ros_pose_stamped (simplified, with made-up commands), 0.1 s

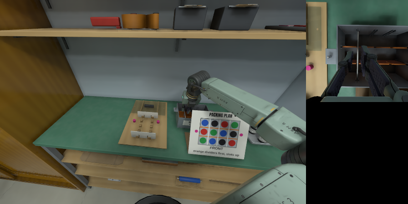R 765 -138 97, 34 0 -94, 1 -100 0, 18. Base. Camera 243 9 526, 80 9 -60, 11 -99 0
pose: {position: {x: 0.7648, y: -0.1382, z: 0.0968}, orientation: {x: -0.985, y: -0.003, z: -0.172, w: 0.001}}
gripper: {position: 0.0179}
base: {forward: 0.0000, left: 0.0000, turn_left: 0.000}

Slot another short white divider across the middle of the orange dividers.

pose: {position: {x: 0.7549, y: -0.1244, z: 0.1325}, orientation: {x: -0.984, y: -0.049, z: -0.173, w: 0.010}}
gripper: {position: 0.0200}
base: {forward: -0.0001, left: 0.0001, turn_left: 0.000}
